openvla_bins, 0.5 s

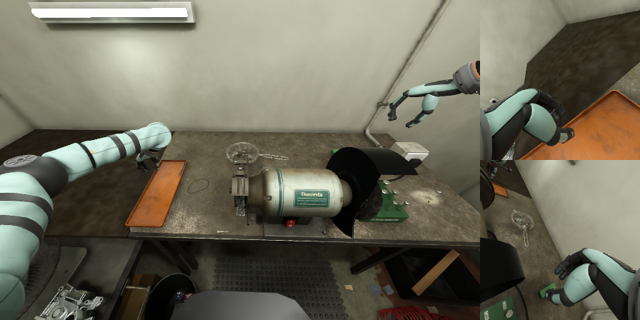R 443 -109 439, 0 74 68, -44 -61 66, 28, tips 12 19 104, 18 60 105, 3 60 106. L -368 36 671, 3 69 72, 99 -9 5, 24, tips 12 -21 104, 18 -58 106, 4 -58 105. Base. Head 2 40. Camera 551, 0 -73 -68

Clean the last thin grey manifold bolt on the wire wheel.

32 126 101 128 143 142 89 128 128 128 128 128 128 128 128 128 128 128 128 128 128 128 77 128 128 128 128 128 128 128 128 128 128 128 128 128 128
